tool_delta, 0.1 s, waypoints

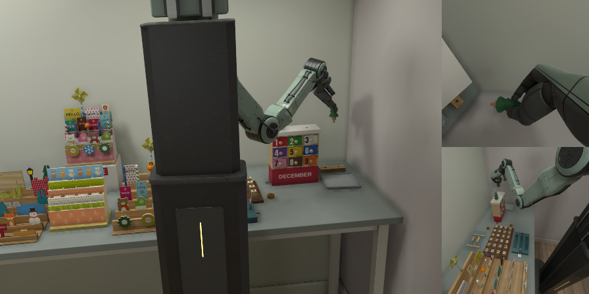R 457 473 1812, 61 79 9, -14 -1 99, 5, tips 19 38 148, 21 71 150, 9 54 76, -13 52 68. Base. Camera 781, -2 33 94, 100 5 0

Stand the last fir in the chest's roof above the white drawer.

R556467430509500510495t501510497i502489496m500499501r500500500 B500500500
